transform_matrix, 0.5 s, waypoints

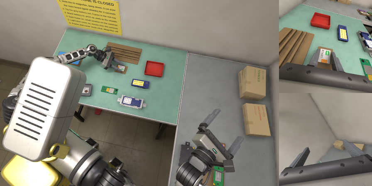R 419 -438 451, 98 -16 -7, -17 -92 -35, 110. L 578 174 26, 29 -77 -57, -93 -36 0, 35. Base. Camera 140 -277 1038, 33 22 -92, 58 -82 1
right matrix: 0.008 -0.175 0.985 0.419 -0.356 -0.920 -0.160 -0.438 0.934 -0.350 -0.070 0.451; gripper: 0.110
left matrix: 0.201 -0.935 0.294 0.578 -0.530 -0.356 -0.770 0.174 0.824 -0.001 -0.567 0.026; gripper: 0.035
base: 0.000 0.000 0.000

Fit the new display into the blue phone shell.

left matrix: 0.201 -0.934 0.294 0.578 -0.531 -0.356 -0.769 0.174 0.823 -0.001 -0.568 0.047; gripper: 0.032
